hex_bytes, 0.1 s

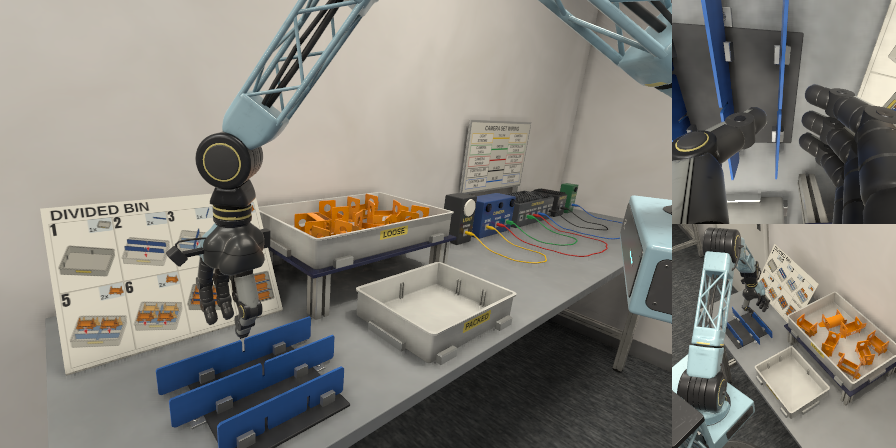R -163 346 577, -3 100 5, -61 -6 79, 37, tips 0 -31 176, 30 30 178, 0 30 178, -30 30 178. Camera 454, 1 28 96, 100 -4 0

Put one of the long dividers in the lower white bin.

803800811800800800C3D8008187FD8007E87FF8007E87FF8007E87FF
